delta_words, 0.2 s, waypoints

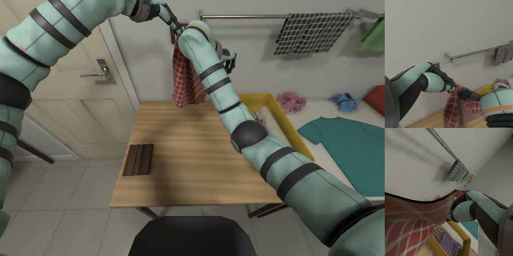R 125 271 503, 20 93 31, 90 -30 32, 0, tips 13 40 104, 19 44 106, 3 39 106. L -41 141 500, 68 73 10, -3 15 -99, 0, tips 12 -39 105, 19 -43 106, 3 -38 105. Base. Head 0 46. Camera 614, 0 77 64, 100 0 0

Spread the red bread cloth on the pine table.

R right 1 down 2 away 1 tipaway 0t504532481i496474486m502488491 L left 5 down 9 away 2 tipaway 1 tipleft 2t506464479i495526485m502512493 B500500500
